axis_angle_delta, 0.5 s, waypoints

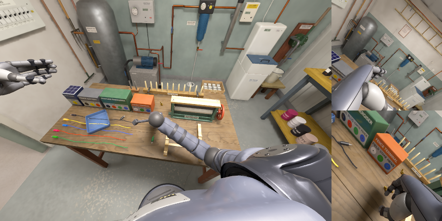R 517 -100 53, 0 0 -100, 98 -22 0, 15, tips 15 26 124, 15 67 125, 6 44 74, -10 40 66, -21 39 60. L 541 206 483, 6 -98 -20, -100 -7 3, 96, tips 15 12 123, 21 -106 124, 4 -106 125, -13 -107 122, -28 -104 102. Base. Camera 122 -27 666, 60 -23 -77, -36 -93 0

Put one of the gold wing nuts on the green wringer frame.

right position: 5.1 -2.8 -0.4; rotation: -0.03 0.04 1.00 2.0; gripper: 1.4; thumb: 0.0 0.0 0.0; index: 0.0 0.0 0.0; middle: 0.0 0.0 0.1; ring: 0.0 0.0 -0.1; little: 0.0 0.0 0.0
left position: 0.0 0.0 0.0
